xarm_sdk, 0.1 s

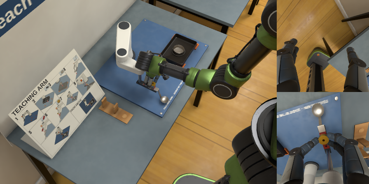R 466 -352 899, 1 0 -100, 35 94 0, 19, tips 0 -18 145, 12 18 146, -12 17 146. L 551 403 958, 14 -3 -99, 51 -85 10, 126, tips 0 75 145, 12 -74 147, -12 -74 147. Base. Camera 248 507 2092, 18 -54 -82, -94 -33 1
right.set_servo_cartesian([466.5, -351.7, 898.7, 179.7, 0.4, 159.6])
right.set_gripper_position(125)
right.move_thumb(0.0, -18.0, 145.1)
right.move_index(11.5, 18.2, 145.7)
right.move_middle(-11.5, 17.1, 146.1)
left.set_servo_cartesian([550.8, 403.4, 958.4, 174.1, -5.9, 31.4])
left.set_gripper_position(850)
left.move_thumb(0.0, 75.2, 145.4)
left.move_index(11.5, -74.1, 146.5)
left.move_middle(-11.5, -74.1, 146.5)
base.move(0.0, 0.0, 0.0)

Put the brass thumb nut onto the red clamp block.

right.set_servo_cartesian([465.3, -351.7, 899.1, 180.2, 0.1, 126.4])
right.set_gripper_position(27)
right.move_thumb(0.0, -8.6, 142.0)
right.move_index(11.5, 11.1, 143.5)
right.move_middle(-11.5, 9.5, 143.6)
left.set_servo_cartesian([550.6, 403.4, 958.4, 174.0, -5.9, 31.4])
base.move(-0.1, 0.0, 0.0)
